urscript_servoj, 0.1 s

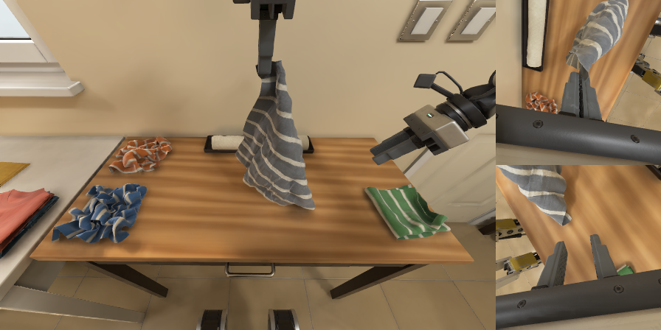R joints 113 78 -113 101 -54 71 -47, 419 -303 988, 9 58 -81, 90 -41 -18, 32. L joints 129 6 -97 74 -61 94 -23, 437 -27 1171, 17 -1 -99, -99 0 -17, 2. Torso joints 385. Base. Head 0 46. Camera 121 0 1260, 70 0 -72, 0 -100 0
servoj([1.9764, 1.3684, -1.9775, 1.7612, -0.9358, 1.2469, -0.8130]) # right
rq_move(182) # right
servoj([2.2536, 0.1006, -1.6978, 1.2939, -1.0613, 1.6370, -0.3961]) # left
rq_move(251) # left
set_torso([0.385])
set_base([0.000, 0.000, 0.0000])
set_head([-0.0005, 0.7986])

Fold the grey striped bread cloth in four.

servoj([1.9230, 1.3371, -1.9553, 1.7222, -0.8372, 1.2116, -0.9872]) # right
servoj([2.2901, 0.1190, -1.6825, 1.2736, -1.0685, 1.6686, -0.4230]) # left
rq_move(255) # left
